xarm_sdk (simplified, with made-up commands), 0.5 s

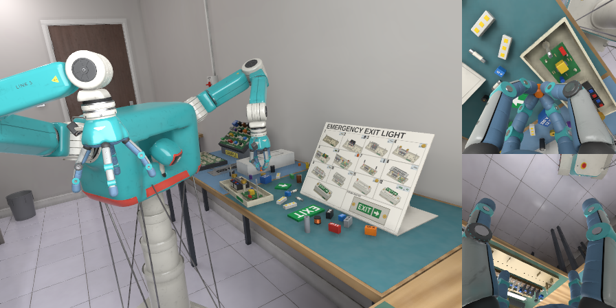R 383 -394 311, 0 1 -100, 64 77 1, 126, tips 0 -73 123, 72 0 123, 0 72 123, -72 0 123. L 366 253 131, -1 0 -100, -48 -88 0, 8, tips 0 12 122, 12 0 122, 0 -10 123, -10 0 123. Base. Camera 915 -753 486, -54 80 -25, 84 53 -11
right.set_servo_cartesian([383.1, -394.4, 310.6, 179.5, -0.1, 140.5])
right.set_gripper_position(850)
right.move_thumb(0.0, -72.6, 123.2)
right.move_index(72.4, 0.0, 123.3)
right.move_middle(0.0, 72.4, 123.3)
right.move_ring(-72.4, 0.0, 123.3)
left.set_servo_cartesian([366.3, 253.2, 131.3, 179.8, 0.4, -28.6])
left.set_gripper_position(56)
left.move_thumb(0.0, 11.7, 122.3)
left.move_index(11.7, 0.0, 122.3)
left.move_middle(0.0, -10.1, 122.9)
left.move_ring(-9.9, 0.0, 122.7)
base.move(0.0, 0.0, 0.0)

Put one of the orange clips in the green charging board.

right.set_servo_cartesian([381.5, -394.3, 311.1, 179.5, -0.1, 140.5])
left.set_servo_cartesian([365.5, 253.3, 131.4, 179.9, 0.3, -29.1])
left.set_gripper_position(0)
left.move_thumb(0.0, 1.7, 117.0)
left.move_index(-3.2, 1.0, 114.3)
left.move_middle(0.0, 4.6, 113.7)
left.move_ring(5.1, 1.0, 113.7)
base.move(-92.0, 1.0, -0.9)
